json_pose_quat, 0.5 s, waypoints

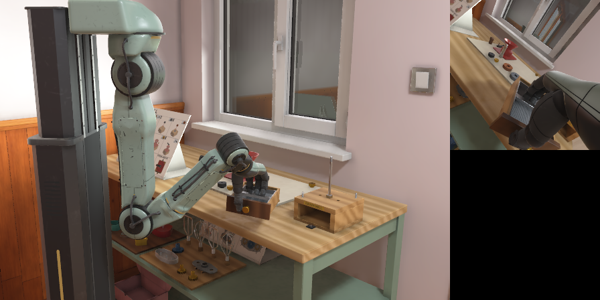R 360 150 104, 2 23 -97, 35 91 22, 74, tips 20 7 149, 27 99 150, 5 102 150, -16 105 145. Base. Camera 440 -1189 573, -11 97 -23, 99 11 0
{"arm": {"position": [0.360, 0.150, 0.104], "rotation": [0.013, -0.176, -0.977, -0.117], "gripper": 0.074, "thumb": [0.020, 0.007, 0.149], "index": [0.027, 0.099, 0.150], "middle": [0.005, 0.102, 0.150], "ring": [-0.016, 0.105, 0.145]}, "base": [0.000, 0.000, 0.000]}

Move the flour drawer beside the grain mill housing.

{"arm": {"position": [0.428, 0.101, 0.087], "rotation": [-0.031, -0.346, -0.933, -0.090], "gripper": 0.059, "thumb": [0.019, 0.045, 0.144], "index": [0.027, 0.078, 0.147], "middle": [0.005, 0.090, 0.149], "ring": [-0.016, 0.101, 0.145]}}
